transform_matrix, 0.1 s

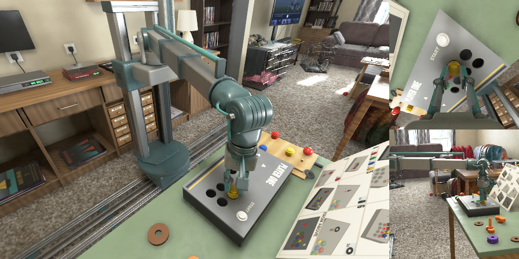R 853 -355 96, 0 0 -100, -81 -59 0, 24. Base. Camera 1004 -672 513, -57 60 -57, 72 69 1
matrix: 0.592 -0.806 -0.001 0.853 -0.806 -0.592 0.001 -0.355 -0.001 0.000 -1.000 0.096; gripper: 0.024
base: 0.000 0.000 0.000

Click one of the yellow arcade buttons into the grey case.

matrix: 0.592 -0.806 -0.001 0.853 -0.806 -0.592 0.000 -0.356 -0.001 0.000 -1.000 0.078; gripper: 0.012
